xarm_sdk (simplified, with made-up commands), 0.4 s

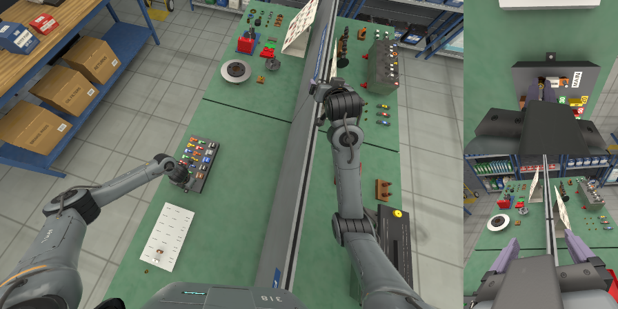R 684 -314 511, 85 -19 -49, -16 -98 9, 94. L 382 242 80, 0 0 -100, 45 89 0, 12. Base. Camera 216 3 973, 36 2 -93, 6 -100 0
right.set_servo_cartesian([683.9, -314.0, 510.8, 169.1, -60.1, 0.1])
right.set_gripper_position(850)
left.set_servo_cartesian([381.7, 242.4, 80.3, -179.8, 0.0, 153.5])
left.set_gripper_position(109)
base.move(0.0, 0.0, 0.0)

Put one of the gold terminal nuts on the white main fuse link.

right.set_servo_cartesian([683.8, -314.3, 511.0, 169.1, -60.1, 0.1])
left.set_servo_cartesian([381.7, 242.4, 78.3, -179.9, 0.2, 123.5])
left.set_gripper_position(0)
base.move(-0.1, 0.1, 0.0)
